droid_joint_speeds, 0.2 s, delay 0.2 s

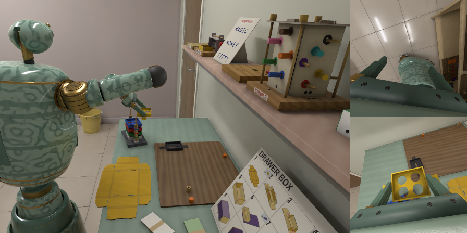R joints 118 48 -116 133 121 -143 19, 435 -316 1008, 34 -63 -70, -88 -48 -1, 88. L joints 7 -4 -9 112 51 -142 63, 371 179 725, 0 0 -100, 0 -100 0, 110. Torso joints 296. Base. Camera -586 -897 1482, 85 34 -40, 38 -92 4

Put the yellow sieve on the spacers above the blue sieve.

[-0.16, -0.48, 0.17, -0.04, -0.09, 0.02, -0.02, 0.21, 0.01, -0.01, 0.01, 0.00, 0.01, -0.02, 0.00, 0.00, -0.003, 0.000, 0.000, 0.00]
